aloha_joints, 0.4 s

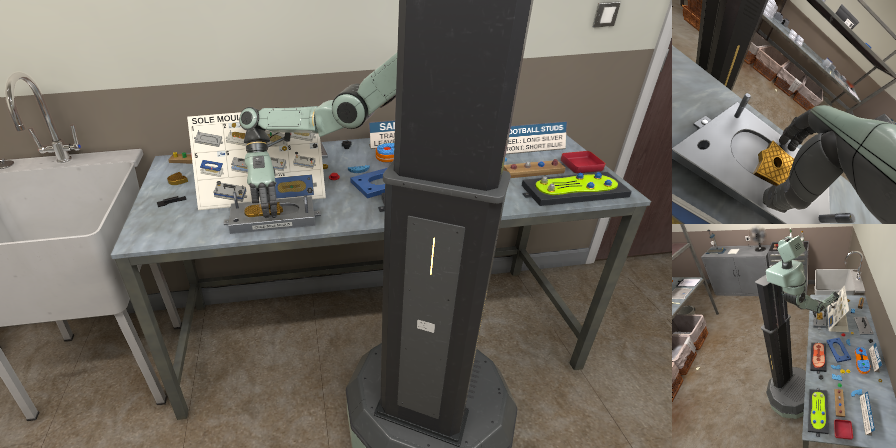R joints -90 42 40 32 -102 -121, -15 551 51, -2 0 -100, -85 -53 1, 74, tips 19 8 149, 31 101 150, 8 100 150, -13 49 78. Torso joints 744. Base. Camera -1052 -175 825, 74 36 -57, 41 -91 -4
[-1.566, 0.731, 0.704, 0.564, -1.785, -2.118, 0.64, 0.019, 0.008, 0.149, 0.031, 0.101, 0.150, 0.008, 0.100, 0.150, -0.013, 0.049, 0.078, 0.744, 0.000, 0.000, 0.000]

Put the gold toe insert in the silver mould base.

[-1.565, 0.715, 0.776, 0.573, -1.833, -2.088, 0.61, 0.020, 0.011, 0.149, 0.031, 0.101, 0.150, 0.008, 0.100, 0.150, -0.013, 0.048, 0.080, 0.744, 0.000, 0.000, 0.000]
